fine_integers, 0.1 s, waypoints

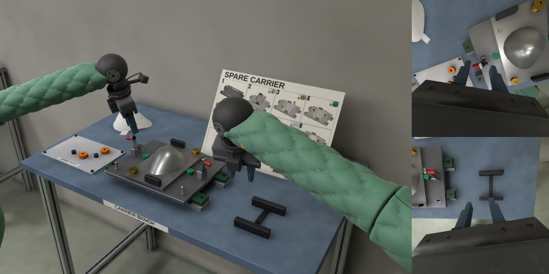R 732 -63 175, 38 10 -92, 25 -97 0, 37. L 810 385 148, 24 -1 -97, -49 -87 -11, 43. Base. Camera 12 -466 726, 72 51 -48, 57 -82 -1
73207,-6260,17503,-30029,-3746,-6212,3675,81025,38536,14815,-29593,7973,-3694,4275,0,0,0

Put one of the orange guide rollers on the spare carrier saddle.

73230,-6274,17480,-30024,-3743,-6218,3675,80948,40448,15231,-29944,5569,-4160,4275,-30,-5,4
